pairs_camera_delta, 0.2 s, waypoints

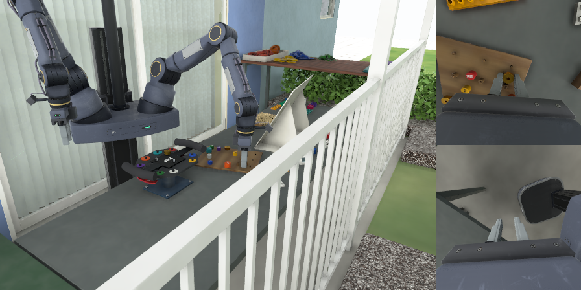R -523 -19 1169, 0 92 39, -20 -38 90, 27. L 102 68 1308, 0 92 39, -12 39 -91, 24. Base. Camera 597, 0 -92 -39

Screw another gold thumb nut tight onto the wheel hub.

R: position x=+0 y=+0 z=+0 | L: position x=+0 y=+0 z=-1 rotation rx=+0.0 ry=+0.1 rz=+0.0 grip=-24 | base forward=+0 left=-1 turn_left=+0.0
